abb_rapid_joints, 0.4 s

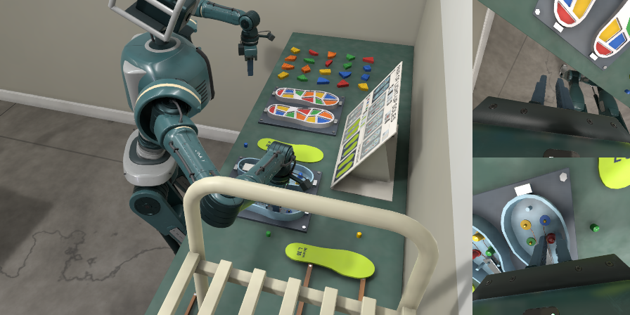R joints 75 69 -96 126 73 -77 81, 339 -269 872, 0 0 -100, -36 -93 0, 19. L joints 94 93 -96 129 88 -88 36, 309 380 973, 1 0 -100, 0 -100 0, 20. Torso joints 415. Base. Camera 190 -1176 1850, 3 76 -65, 100 -5 -2
T_ROB_R: MoveAbsJ [74.7,68.7,-96.2,126.1,73.2,-77.0,80.9], vmax, fine, tool0;
T_ROB_R: g_MoveTo 18.6;
T_ROB_L: MoveAbsJ [93.7,93.2,-95.6,129.1,88.4,-88.4,35.7], vmax, fine, tool0;
T_ROB_L: g_MoveTo 19.6;
Set_torso [414.9];
Set_base [0.0,0.0,0.0];

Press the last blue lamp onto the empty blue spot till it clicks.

T_ROB_R: MoveAbsJ [75.5,69.1,-95.5,126.9,74.1,-78.1,81.0], vmax, fine, tool0;
T_ROB_R: g_MoveTo 27.6;
T_ROB_L: MoveAbsJ [93.7,93.3,-95.6,129.2,88.4,-88.3,35.7], vmax, fine, tool0;
Set_base [-0.1,0.0,0.0];
